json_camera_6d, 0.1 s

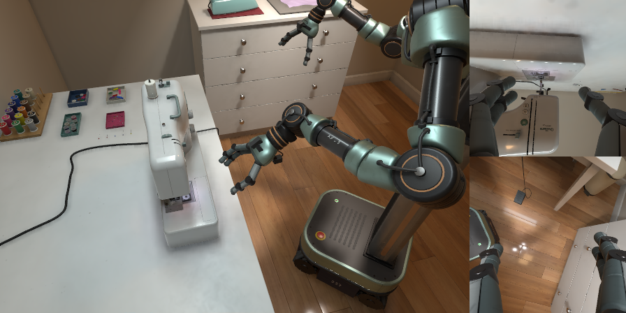R 257 -453 1344, -43 68 59, -61 -70 37, 126, tips 0 -75 146, 12 74 147, -12 74 147. L -11 48 846, -74 59 32, 25 69 -69, 90, tips 0 54 146, 12 -54 147, -12 -53 147. Camera 1540, 0 -70 -71
{"right": {"position": [0.257, -0.453, 1.344], "rotation": [-0.670, 0.199, -0.715, -0.608, -0.701, 0.374], "gripper": 0.126, "thumb": [0.000, -0.075, 0.146], "index": [0.012, 0.074, 0.147], "middle": [-0.012, 0.074, 0.147]}, "left": {"position": [-0.011, 0.048, 0.846], "rotation": [0.626, 0.428, 0.652, 0.245, 0.685, -0.686], "gripper": 0.090, "thumb": [0.000, 0.054, 0.146], "index": [0.012, -0.054, 0.147], "middle": [-0.012, -0.053, 0.147]}}

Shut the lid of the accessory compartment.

{"done": true}
